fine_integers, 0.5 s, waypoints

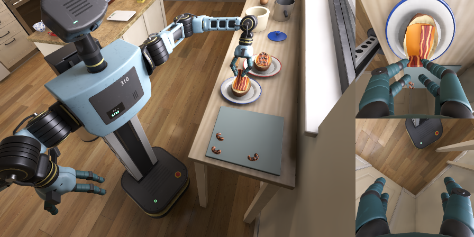R 275 -298 268, 0 0 -100, 48 88 0, 112, tips 19 -66 131, 19 66 131, -19 66 131, -19 -66 131. L 310 537 131, 13 -35 -93, 94 35 0, 20, tips 19 18 131, 19 -18 131, -19 -16 130, -19 16 131. Base. Camera 647 -202 788, -48 40 -78, 75 65 -12
27535,-29819,26834,-7759,-30436,42,11170,1860,-6589,13114,1857,6572,13120,-1857,6572,13120,-1857,-6575,13119,30995,53736,13099,15987,23067,-3124,1965,1859,1791,13119,1857,-1794,13089,-1857,-1625,13032,-1857,1590,13086,0,0,0

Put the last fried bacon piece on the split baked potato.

27525,-29825,26825,-7758,-30430,42,11170,1860,-6583,13117,1857,6567,13123,-1857,6567,13123,-1857,-6567,13123,29877,56563,8440,16007,23109,-3063,1779,1859,1785,13099,1857,-1724,13112,-1857,-1651,13023,-1857,1561,13077,-15,-12,2
